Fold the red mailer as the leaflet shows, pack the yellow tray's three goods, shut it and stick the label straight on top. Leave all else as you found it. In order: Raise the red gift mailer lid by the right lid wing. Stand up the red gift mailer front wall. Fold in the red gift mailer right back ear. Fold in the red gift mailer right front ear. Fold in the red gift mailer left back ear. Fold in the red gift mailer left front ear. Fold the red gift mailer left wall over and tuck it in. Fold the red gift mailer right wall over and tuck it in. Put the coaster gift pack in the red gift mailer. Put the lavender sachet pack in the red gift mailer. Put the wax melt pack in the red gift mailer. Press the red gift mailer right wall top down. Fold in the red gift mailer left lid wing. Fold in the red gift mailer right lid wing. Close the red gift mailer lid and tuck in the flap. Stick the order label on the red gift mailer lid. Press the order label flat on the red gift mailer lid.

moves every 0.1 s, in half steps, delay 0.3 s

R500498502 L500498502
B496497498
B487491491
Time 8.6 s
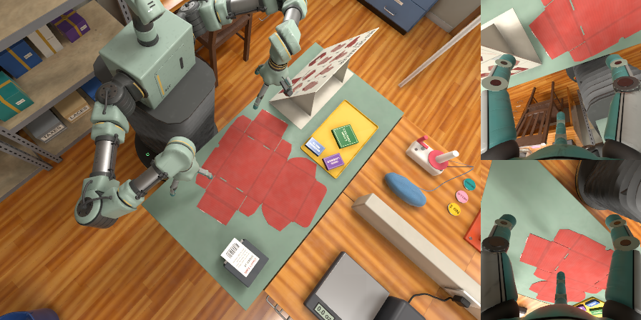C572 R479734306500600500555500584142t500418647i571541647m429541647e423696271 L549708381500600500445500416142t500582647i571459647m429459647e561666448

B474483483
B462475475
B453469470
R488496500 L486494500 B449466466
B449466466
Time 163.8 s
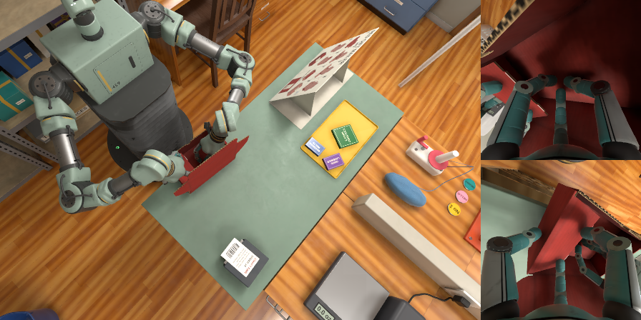C572 R473748313521596518572472563070t500457647i537521647m462520647e399719283 L492758327468588465561548564014t500514645i514493647m486492646e525721415

hold
Rm501500500 Lt500520506
R500506502495500507500t500503499i496498499m504498499
R502516502485500518500t500508499i490494498m510495498
R501524504478500527500t500516496i480489494m520489494
R502526502473500531500t500525492i469482487m531482487
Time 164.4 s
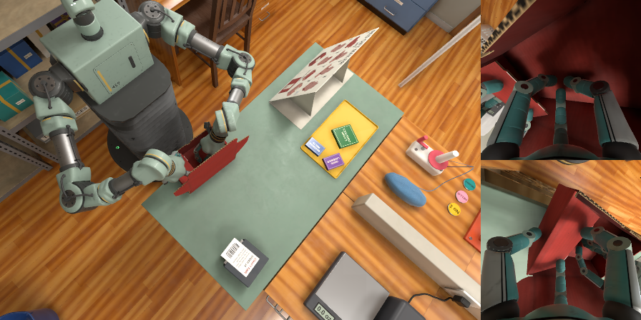C572 R473748313521596518573472563070t500457647i537521647m463521647e399718283 L492758327468588465561548564014t500514646i514493647m486492646e525721415

R502526502473500531500t500529489i468481482m532481482
R502524502476500527500t500519494i485490493m515490493
R503524505478500523500t500515496i499498502m501497502
R501522504485500518500t500506500i508504508m492504508 Lt500517505
R500522502488500514500t500505500i509504507m491504507
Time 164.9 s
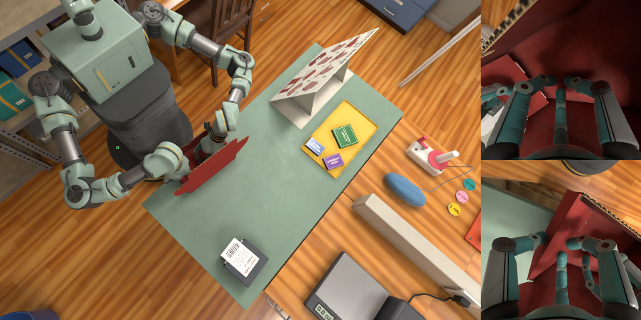C572 R472752312503600503576496565013t500473643i506505635m494505634e408710286 L492758327468588465561547564015t500516646i514493647m486492646e525721415

R498518500492500511500t500489503i510504507m490504507 Lt500516505
R496514497493500507500t500478503i493493497m507494497
R494512497t500493501i478485485m522485485
R491508495497500504500t500509496i472482477m527482478
R489506492t500517495i480485483m519486484
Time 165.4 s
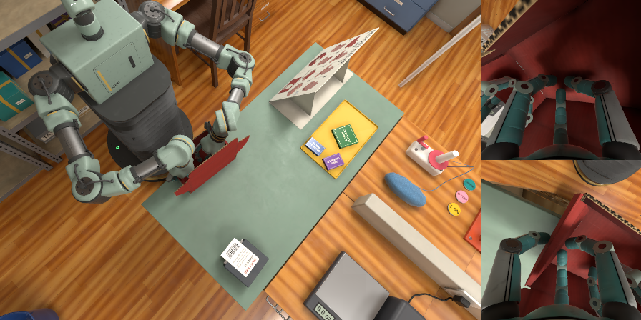C572 R472755312491599492575511565029t500468646i514511643m486511643e414706289 L493758327468588465561547564015t500515645i514493647m486492646e525721415

R485504490t500517493i486491490m513491491
R485502490t500519492i470483480m530483481
R485504490
R487506490t500519492i468481477m531482478
R486508488t500523490i465481471m533481472 Lt500519507
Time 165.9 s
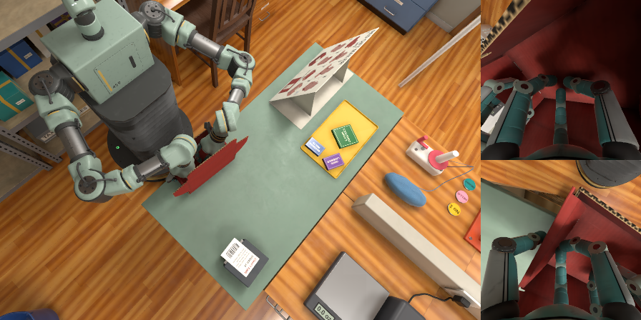C572 R471756312490599491575514565014t500468644i505504638m495503638e413706288 L492758327468588465561548563014t500513645i514493647m486492646e525721415

R486508488t500524489i464481468m534481470
R486508488t500525489i463480466 Lt500520507
R485508490t500525489i462481466m535482468
Rt500524490i461484466m536484468
Ri460486465m537487467 Lt500520506
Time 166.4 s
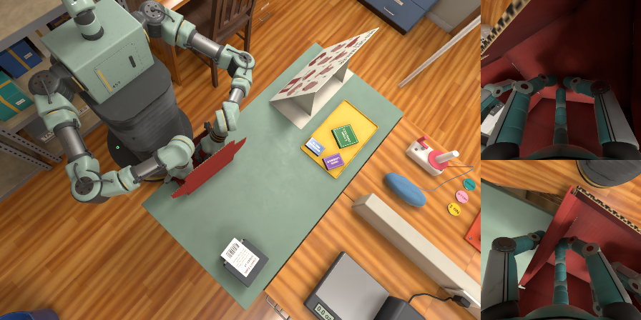C572 R470756311491599491575513565012t500466645i505500645m497500644e412706288 L492758327468588465561548563014t500513645i514493647m486492646e525721415

Rt500520491
Rt500519492i462487466m536487468
Rt500516494i464488470m534488472
Rt500514495i467489474m531490476
Rt500511496i469491477m529491479
Rt500508497i472492481m526492482
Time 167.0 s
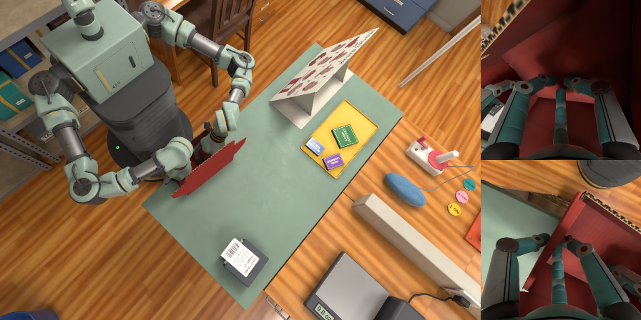C572 R469756310490599491575513565011t500473643i505494646m496494645e411706287 L492758327468588465561548563014t500514645i514493647m486492646e525721415

Rt500505498i475494484m523494485
Rt500503499i482494490m516495491
R496506499t500501500i493498497m506498497
R498508500t500499500i500500499m499500500
Rt500498500i501501499m499501499 Lt500520506
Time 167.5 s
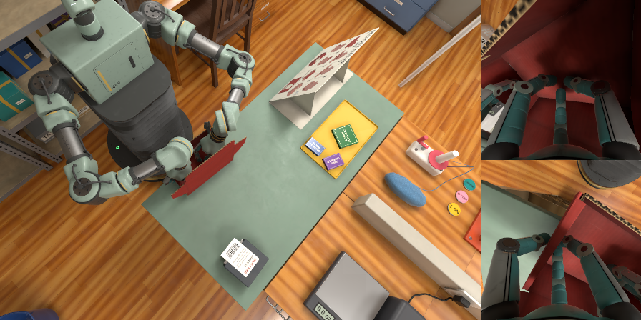C572 R469756310490599491575514565012t500473644i506495647m496495646e411706287 L492758327468588465561548564014t500514645i514493647m486492646e525721415

R498502500t500497500i502501499m498501499
R496478497503500494500t500496500i503501499m497502499
R493454495507500491500t500491501i511510499m487511500
R491432493512498486500t500493502i519515499m478517500
R489426492514498484500t500497502i517516499m483515500 Lt500520507
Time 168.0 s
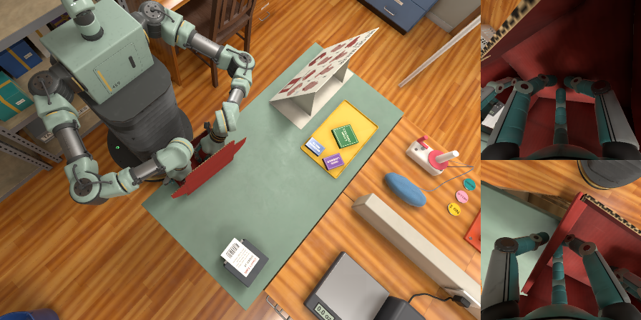C572 R469757309490599491575514565016t500469644i509497647m493497646e411707287 L492758327468588465561548564014t500514645i514493647m486492646e525721415

R491424495515498482500t500502501i508509500m492508500
R489430492517500480500i500504501m500502501
R478450487524500473500t500510501i497500501
R468476481527500469500t500504500i495498499m505498499
R468500483522500475500t500514496i482490492m519490492
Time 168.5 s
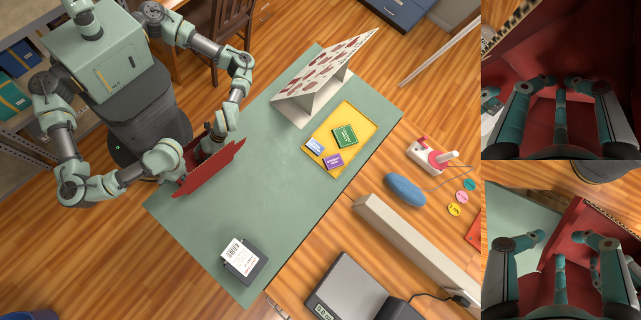C572 R467743308501600501575499566045t500465646i525514646m476513646e403702284 L492758327468588465561548564015t500515646i514493647m486492646e525721415

R481512491t500502499i498499499m502500499
R494516499t500511497i490494496m509495496
R502520502t500498502i509505504m490505504 Lt500519506
R502520500m492504503
R500518500 Lt500519506
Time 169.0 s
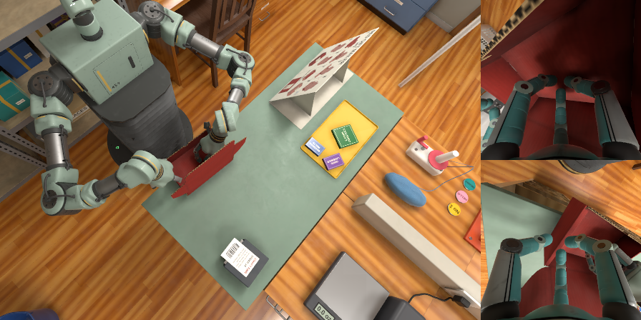C572 R463741306516598513574480565023t500476645i515509643m486509643e392709280 L492758327468588465561547564015t500515646i514493647m486492646e525721415

R500514502
R500514502i505502502m495502502
Ri506503502m494502502 Lt500518506
Ri507503503m494503503
Ri508503503m493503503
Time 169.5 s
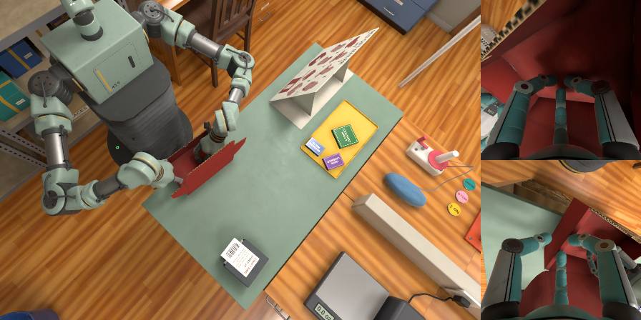C572 R463743306516598513573479565030t500474646i518511645m481512645e391712280 L492758327468588465561548564015t500515646i514493647m486492646e525721415

Ri509503503m492503503
Ri510503504m491503504
Ri511503504m490503504
R494494499t500491500i520508504m481508503 L494488499t500527505i507495500m493496501
R480462495t500488500i525511503m475511503 L485442494t500538502i515491500m485492500
R457440492i526511502m475511502 L477396493t500547499i521488500m479488500
R430428496498500502500i511506500m491505500 L476362499t500547494i523487500m477487500
R405436502i496499499m505499499 L492362525t500495499i502499500m498499500
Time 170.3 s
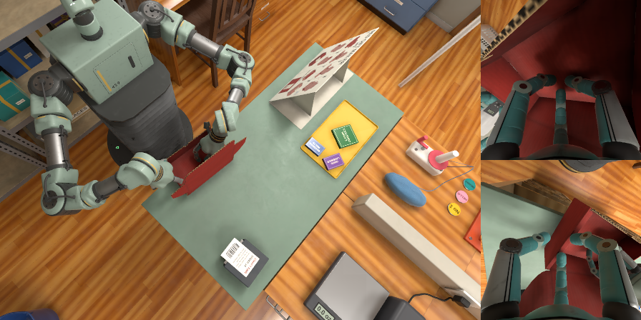C572 R463743305516598513573479564045t500469647i526515647m473515647e391712279 L492757326468588465561547564024t500521647i517490647m483490647e525721414

R390448504497500504500i490496499m509496499 L521394566t500482501i502499500m498499500
R388454504m508497499 L554434601t500486501i507496499m493496499
R390458504497500506500m504498499 L577462622t500508500i517490500m483490500
R412464506i498499500 L584478629500502500500t500519500i522487500m478487500
R443478506 L584484633503508496500t500518500i518489500m482489500
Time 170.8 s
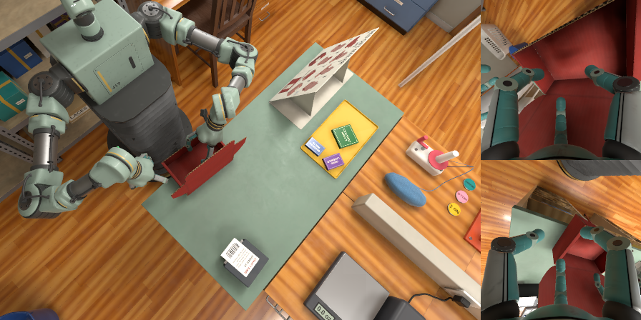C572 R444730304515598512574481565063t500462646i535520647m465520647e376703277 L492733333468588466561547564070t500547647i536480647m464480647e528705417

Ri499500500 L577490636503518490500
L571494638506532485500i505497499
L565500639509544477500
L559502640512556471500t500501500
L554504641513562467500
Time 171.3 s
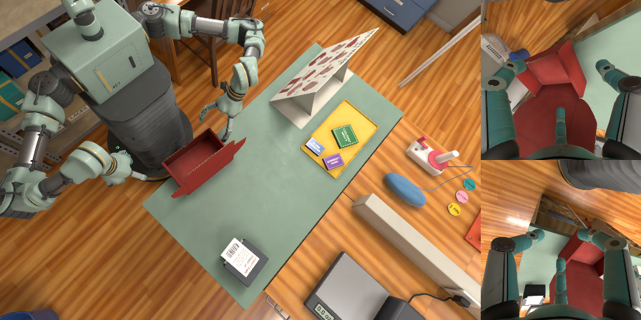C572 R433726304513598511574483565060t500462646i533519647m467519646e367700276 L509730360469590469567544559120t500568647i559466647m441466647e533702444

L550504641513566466500
L550506641513568466500
L551506639513568466500
L551508639513568466500
L550506641513566466500
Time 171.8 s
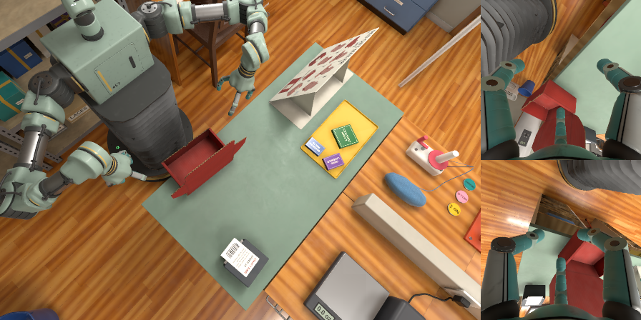C572 R433726304513599511574483565060t500462646i533519647m467519646e367700276 L521732389481597487594522527122t500569647i560465647m441465647e531694464

L540506617510556471500
L524502574507536483500
hold
hold
hold
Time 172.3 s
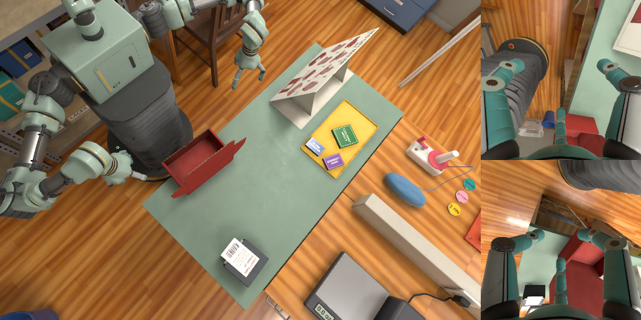C572 R433726305513599511574483565060t500462646i533519647m467519646e367700276 L531733414498600498599502489122t500569647i560465647m441465647e525691481

hold
hold
R498496502
hold
hold
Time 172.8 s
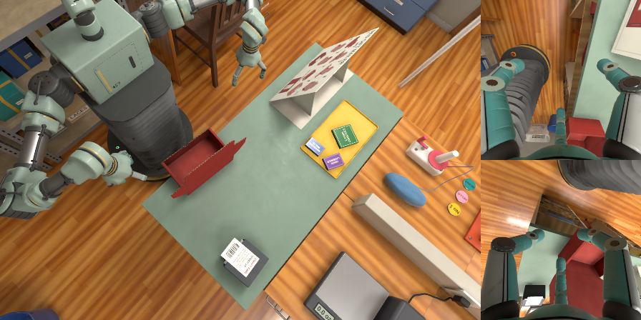C572 R433726304513599511574483565060t500462646i533519647m467519646e367700276 L531733416500600500599500485122t500569647i560465647m441465647e524691484

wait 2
R498492502 L498492502
R498484502e502488500 L498482502e503486494
R498470502e502474500 L498468502e503472494
R498456502e502460500 L498454500e503456494
R498446502e502450500 L496444499e503446494
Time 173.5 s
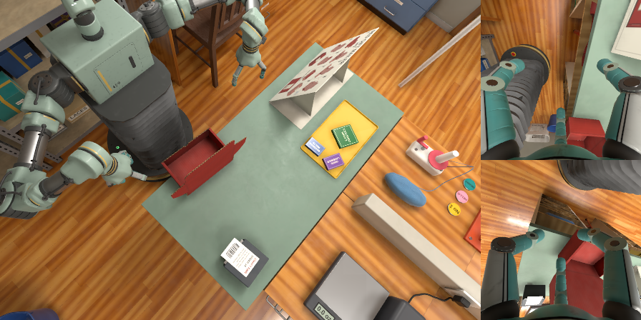C572 R433726304513599511574483565060t500462646i533519647m467519646e367700276 L531733416500600500599500485122t500569647i560465647m441465647e524691484

R498434502e504440501 L496434501e501440494
R498432500e504440501 L498432502e501440494
R498440502e502446500 L498440502e501446494
R498452502e502456500 L498452500e503454494
R498452502e502454500 L498452500e503454494
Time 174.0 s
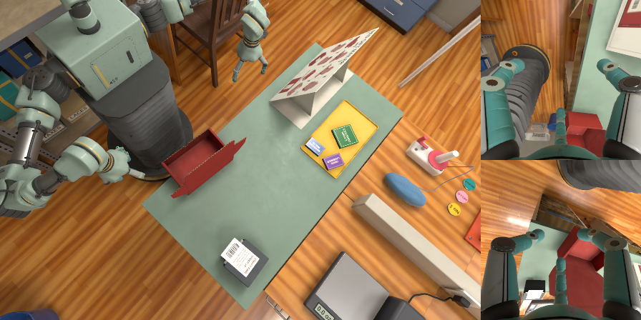C572 R433717305513599511574483565060t500462646i533519647m467519646e367692276 L531724416500600500599500485122t500569647i560465647m441465647e524683484

R498452500e502454500 L498450500e503452494
R498448500e500452500 L498448502e503450496
R496444501e502446500 L498442502e503444496
R496440501e502444500 L498440502e503442496
R498438502e502442500 L498438502e503440494
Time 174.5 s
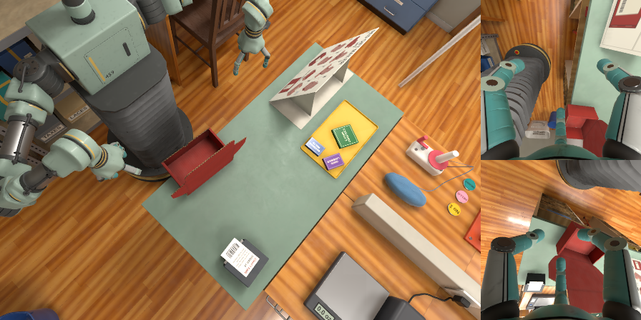C572 R433705304513599511574483565060t500462646i533519647m467519646e367679277 L531712416500600500599500485122t500569647i560465647m441465647e524671484

R498436502e502440500 L498438502e503438494
R498438502e502440500 L498438502e503438494
R498438502e502440500 L498438500e503438494
R498438500e502440500 L498436500e503438494
R498436500e502438500 L498436502e503438494
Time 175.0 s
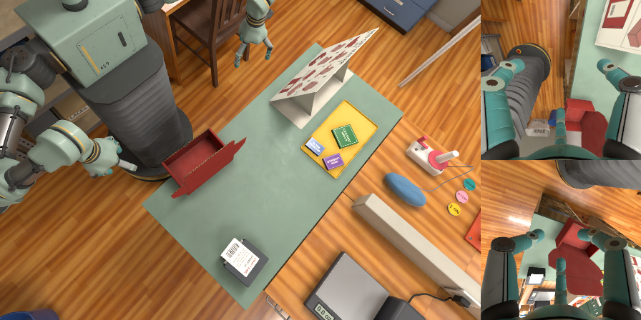C572 R433694304513599511574483565060t500462646i533519647m467519646e367669276 L531702416500600500599500485122t500569647i560465647m441465647e524661484

R498436500e502438500 L498436502e503438494
R498440502e502440500 L498438502e503438496
R498446502e500446500 L496444501e503442496
R496456501e500456500 L496456501e503450496
R496470501e500470500 L496470501e503466494
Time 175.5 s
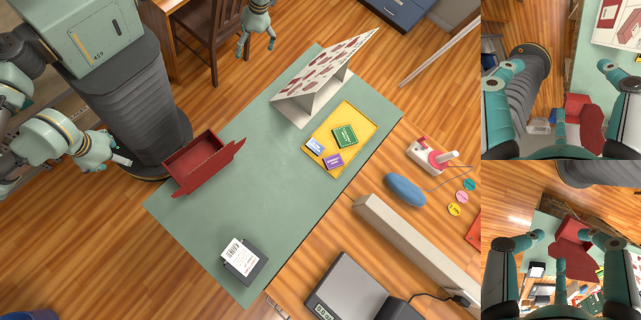C572 R433682304513599511574483565060t500462646i533519647m467519646e367657276 L531689416500600500599500485122t500569647i560465647m441465647e524648484

L498484502
R498494502
hold
hold
hold
